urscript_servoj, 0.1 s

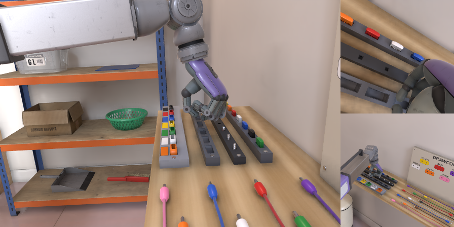R joints -27 95 192 -8 -84 30, 669 316 31, -39 -1 -92, 92 -6 -39, 0, tips 17 37 104, 19 58 104, 6 36 87, -8 32 78, -18 33 70. Torso joints 501. Base. Camera 740 -242 212, -22 94 -28, 98 21 -5
servoj([-0.4761, 1.6601, 0.192, -0.1436, -1.4622, 0.5225])
rq_move(255)
set_thumb([0.017, 0.037, 0.104])
set_index([0.019, 0.058, 0.104])
set_middle([0.006, 0.036, 0.087])
set_ring([-0.008, 0.032, 0.078])
set_little([-0.018, 0.033, 0.070])
set_torso([0.501])
set_base([0.000, 0.000, 0.0000])

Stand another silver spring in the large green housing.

servoj([-0.4441, 1.6512, 0.228, -0.1705, -1.4768, 0.6645])
set_thumb([0.017, 0.038, 0.104])
set_ring([-0.008, 0.032, 0.077])
set_little([-0.018, 0.032, 0.070])
set_base([0.000, 0.000, 0.0001])
